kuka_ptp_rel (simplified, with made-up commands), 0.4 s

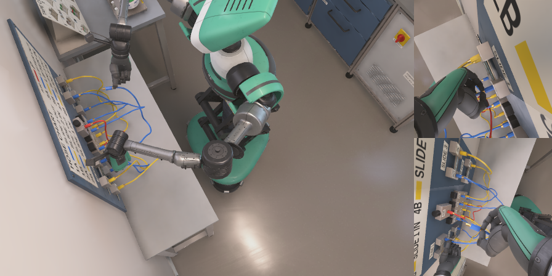R joints 126 54 -94 117 -79 77 -4, 471 -83 1170, 47 73 -50, 1 -57 -82, 0, tips 18 37 107, 19 53 109, 7 45 63, -10 43 55, -22 42 51. L joints 115 34 -109 82 -79 69 -32, 612 96 1046, 33 -68 -66, 0 -70 72, 0, tips 17 -38 106, 19 -54 108, 7 -45 62, -10 -43 56, -22 -42 51. Torso joints 267. Base. Camera 429 619 2209, -15 -33 -93, -88 47 -2

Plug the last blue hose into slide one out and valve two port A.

R: PTP_REL {A1 0.29, A2 0.42, A3 0.16, A4 0.84, A5 0.03, A6 0.12, A7 0.45}
R: GRIP(0.3)
L: PTP_REL {A1 2.13, A2 2.39, A3 -1.59, A4 5.77, A5 -0.31, A6 -0.99, A7 3.05}
SET_base({forward 0.9, left 0.0, turn_left -0.04})
